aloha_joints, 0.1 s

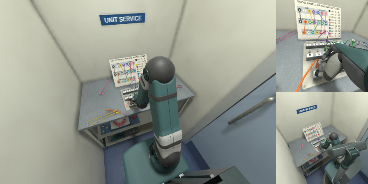R joints 0 24 141 -34 47, 523 38 65, 32 44 -84, 81 -58 0, 11, tips 18 28 106, 18 66 108, 6 43 74. Torso joints 639. Base. Head -19 47. Camera 16 147 740, 65 -22 -73, -32 -95 0
[-0.005, 0.424, 2.469, -0.590, 0.825, 0.12, 0.018, 0.028, 0.106, 0.018, 0.066, 0.108, 0.006, 0.043, 0.074, 0.639, 0.000, 0.000, 0.000, -0.327, 0.820]

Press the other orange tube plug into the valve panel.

[0.011, 0.223, 2.495, -0.414, 0.826, 0.13, 0.017, 0.028, 0.106, 0.018, 0.067, 0.108, 0.006, 0.044, 0.074, 0.639, 0.000, 0.000, 0.000, -0.327, 0.820]
